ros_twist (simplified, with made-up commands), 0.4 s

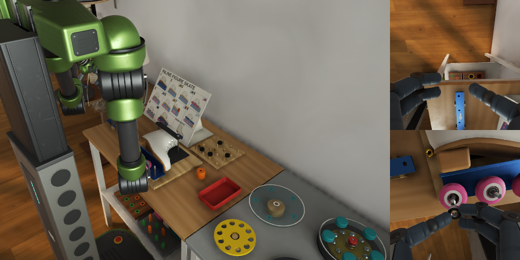R 262 120 114, 0 0 -100, -16 -99 0, 9, tips 0 -13 129, 12 14 131, -12 11 130. L 375 600 182, 0 -1 -100, 98 -20 0, 39, tips 0 28 129, 12 -27 131, -12 -27 131. Base. Camera -333 -908 960, 60 57 -56, 71 -71 3

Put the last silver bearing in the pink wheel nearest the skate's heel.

right_twist: {linear: {x: 0.013, y: 0.000, z: -0.035}, angular: {x: 0.00, y: 0.00, z: 0.00}}
right_gripper: {position: 0.000}
right_thumb: {thumb_x: 0.000, thumb_y: 0.000, thumb_z: 0.000}
right_index: {index_x: 0.000, index_y: 0.000, index_z: 0.000}
right_middle: {middle_x: 0.000, middle_y: 0.000, middle_z: 0.000}
left_twist: {linear: {x: 0.000, y: 0.000, z: 0.000}, angular: {x: 0.00, y: 0.00, z: 0.00}}
left_gripper: {position: 0.039}
left_thumb: {thumb_x: 0.000, thumb_y: 0.000, thumb_z: 0.000}
left_index: {index_x: 0.000, index_y: 0.000, index_z: 0.000}
left_middle: {middle_x: 0.000, middle_y: 0.000, middle_z: 0.000}
cmd_vel: {linear: {x: 0.000, y: 0.000}, angular: {z: 0.000}}
